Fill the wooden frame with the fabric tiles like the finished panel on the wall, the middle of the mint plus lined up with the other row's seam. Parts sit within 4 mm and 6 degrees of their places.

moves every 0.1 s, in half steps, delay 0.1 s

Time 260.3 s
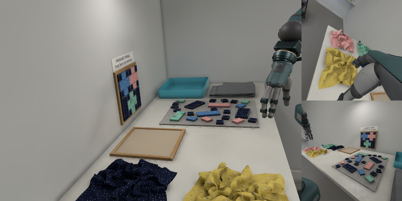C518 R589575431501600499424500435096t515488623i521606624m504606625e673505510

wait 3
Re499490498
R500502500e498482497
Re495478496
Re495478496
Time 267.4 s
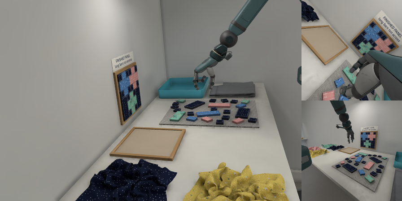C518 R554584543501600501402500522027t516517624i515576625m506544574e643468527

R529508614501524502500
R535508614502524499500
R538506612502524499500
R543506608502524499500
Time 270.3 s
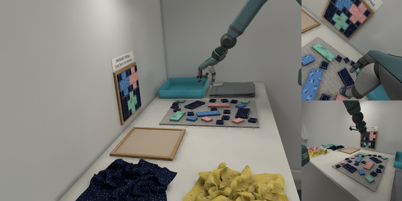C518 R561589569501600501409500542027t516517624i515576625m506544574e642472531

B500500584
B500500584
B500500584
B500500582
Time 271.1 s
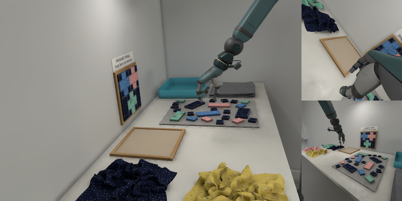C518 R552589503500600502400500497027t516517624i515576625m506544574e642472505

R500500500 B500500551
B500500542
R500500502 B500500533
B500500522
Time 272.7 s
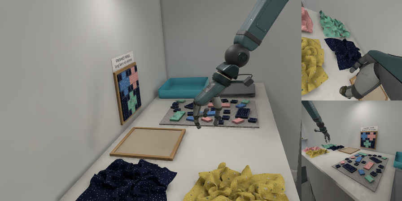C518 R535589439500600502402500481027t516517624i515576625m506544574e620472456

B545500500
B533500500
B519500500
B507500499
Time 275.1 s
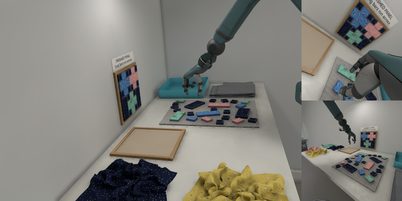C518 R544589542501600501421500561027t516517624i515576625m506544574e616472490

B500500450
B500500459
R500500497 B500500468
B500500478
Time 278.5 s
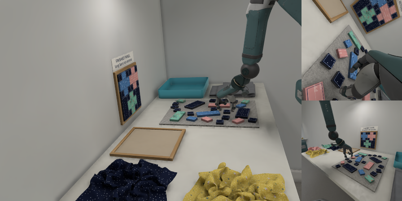C518 R580618543513596525412500547027t516517624i515576625m506544574e612481506

R498538501
R500526500
R500516500500498500500
R500508500
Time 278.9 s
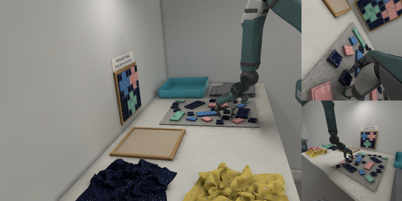C518 R579624544513596525412500547027t516517624i515576625m506544574e609486510

hold
R500500500500500500500
Rt500505500i500495500
hold
Rt500505500i500495500
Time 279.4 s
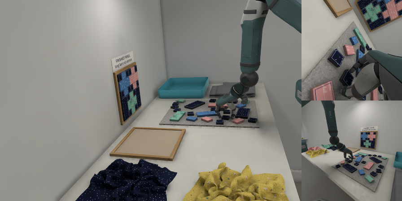C518 R579625544514596525412500547024t516519625i515574625m506544574e609486510

Rt500505500i500495500
Ri500495500
Rt499500500i500499500
R500498500t500501499i500498499m500499499
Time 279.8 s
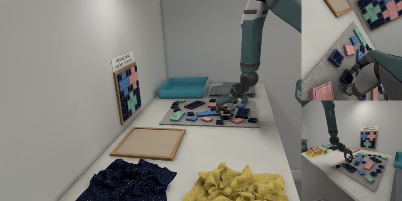C518 R579625544514596525412500547019t515523625i515570626m506544574e609486510

R500490500m500499498
R499478498t500504499i500497499
R486464493498498501500m500500498
R470458487498496501500t500503500
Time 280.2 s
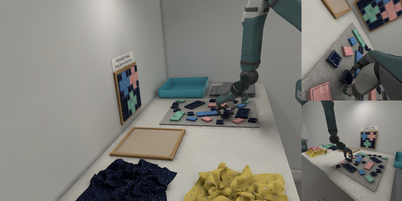C518 R578621543513596525411500546018t515523624i515569625m506543572e610483507

R444466472494492502500
R422480462493488504500
R405492456491486502500
R400498453490488504500
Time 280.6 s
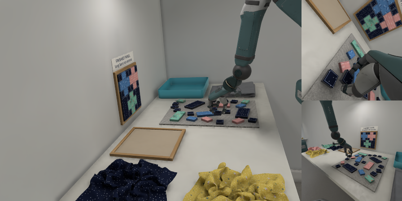C518 R564616537510597522408500539018t515523624i515569625m506543572e607480500

R397498450490490504500
R397498450491490505500
R397498450491490505500
R397500450491492505500
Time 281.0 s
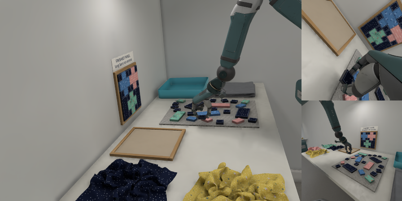C518 R543615527506599516405500533018t515523624i515569625m506543572e600483494

R397500450490494504500
R397500450490496504500
R397498450490496504500
R397498450490496504500
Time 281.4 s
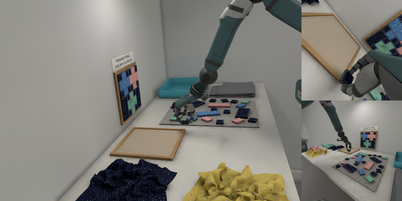C518 R522616517503600508404501529018t515523624i515569625m506543572e591488489

R398498451491498505500
R400500450491500505500
R400500450490500504500
R398500451490500504500
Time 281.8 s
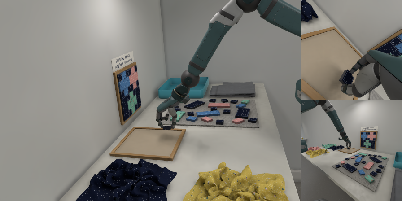C518 R501615507501600501404501528018t515523624i515569625m506543572e583495484

R398498451491500505500
R400498453491502505500
R400500453491502505500
R402504453490502504500
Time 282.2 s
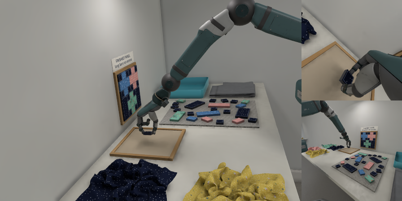C518 R480615497499600495404501529018t515523624i515569625m506543572e575507480

R415514458493504504500
R431522467493504504500
R457534479
R481538490
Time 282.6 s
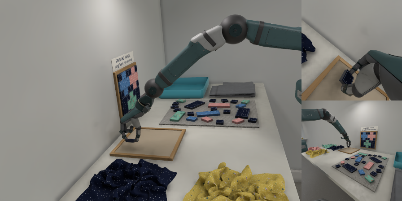C518 R465620490498599490405501531018t515523624i515569625m506543572e569521477

R493532495500500503500
R498520494
R499510493
R499506496
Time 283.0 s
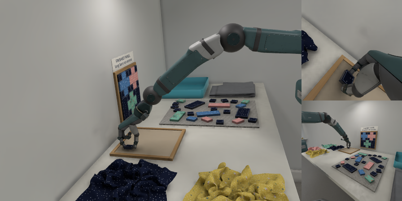C518 R464625489497599490405500531018t515523624i515569625m506543572e568525477

R499504498
hold
hold
hold
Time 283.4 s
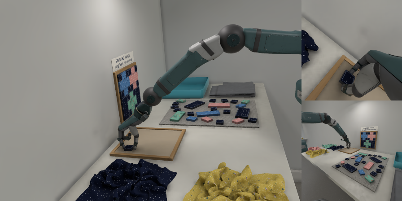C518 R464625488497599489405500530018t515523624i515569625m506543572e568526477

R495498497498502501500
R489496494
R482498489497502500500
R478498484497500500500
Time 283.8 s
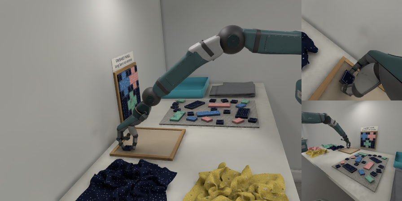C518 R462625487496599488405500531018t515523624i515569625m506543572e567527476

R484500485
R492500488
R498500494
R500502497i500498500
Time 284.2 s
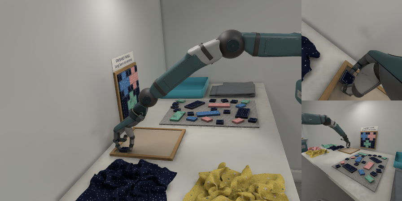C518 R460625485496599487405500531018t515523624i515569625m506543572e567530475

Rt500501500i500499500
Rt500499500i500501500
Rt500496500i500503500
Rt500495500i500504500
hold
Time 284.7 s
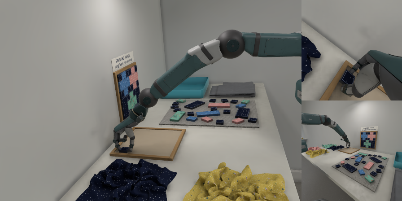C518 R460625485496599487405500531022t515521624i515571625m506543572e567530475

Rm500500501
Ri500501500
Ri500501500m500500502
Rm500500501
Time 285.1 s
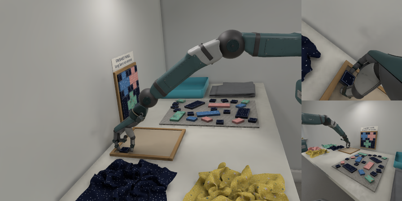C518 R460625485496599487405500531026t515518624i515574625m506543573e567530475

R500498500500500503500
R500498500501500507500
R503496500502500514500m500500501
R506492500503500524500t500501500
R507492499505500530500
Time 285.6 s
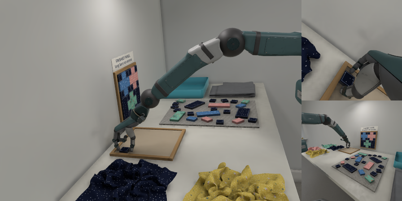C518 R460624485489599488405493531026t515518624i515575625m506543574e567526475

R507492499505500530500
R504494499504500526500
R498496501503500516500
R490498504
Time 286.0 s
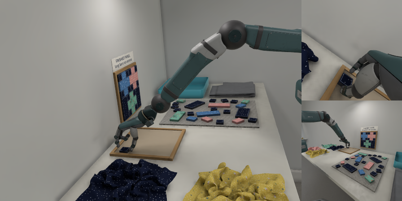C518 R460623485470595491409474531025t515518625i515575625m506543574e568522475

R486500505
R486500505
R487500503
R487500503
